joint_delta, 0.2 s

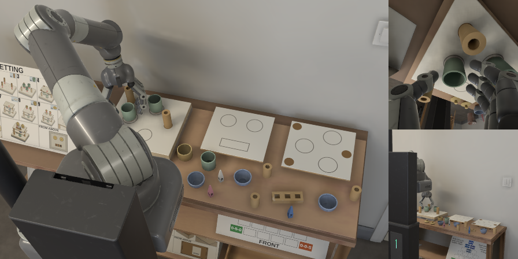R joints -49 73 -35 77 21 68 45, 566 252 114, -21 -14 -97, 50 -87 2, 62, tips 0 -43 176, 30 42 178, 0 42 178, -30 41 178. Torso joints 932. Camera -404 -336 1302, 60 21 -77, 25 -97 -7

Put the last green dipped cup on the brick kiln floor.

R492474489517489516492503t500498500i500501500m500501500r500501500
